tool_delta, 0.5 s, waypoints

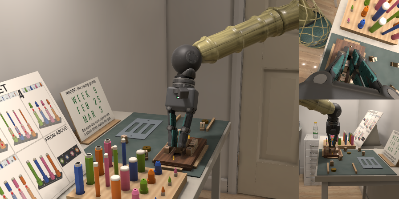R 67 392 953, -14 91 -38, -94 0 35, 14. Camera 1236, -1 27 96, 100 3 0

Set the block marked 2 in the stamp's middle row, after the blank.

R495501506500501500515
